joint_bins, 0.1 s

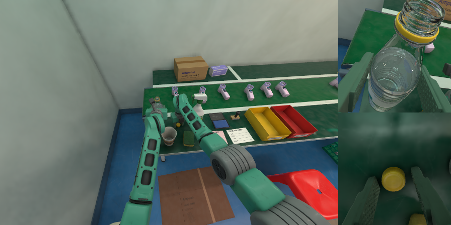R joints 5 47 16 22 148 103 -30, 649 -294 2, 0 0 -100, -14 -99 0, 47. L joints -32 36 22 41 159 43 0, 728 -182 177, 80 -37 -47, -42 -91 0, 61. Torso joints 228. Base. Head -26 50. Camera 269 -34 697, 58 -28 -77, -44 -90 0

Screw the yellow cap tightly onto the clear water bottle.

128 128 128 128 128 128 128 18 128 128 128 128 128 128 128 135 128 128 128 128 128 128
